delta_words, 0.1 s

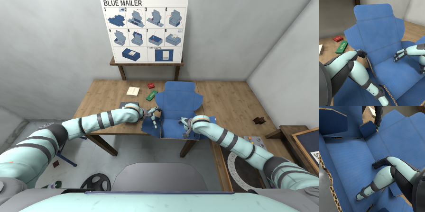R 151 641 301, 4 99 -10, -34 11 93, 81, tips 13 -11 103, 18 89 104, 4 89 105. L 2 584 331, 60 75 -27, -18 -20 -96, 81, tips 13 31 89, 18 -110 90, 3 -110 91. Base. Head 0 52. Camera 662, 0 80 59, 100 0 0

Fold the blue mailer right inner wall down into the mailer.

R right 2 down 8 near 2 tipnear 2t500500500i500500500m500499501 L right 1 down 5 near 4 tipaway 0t500500500i500500500m500500500 B500500500
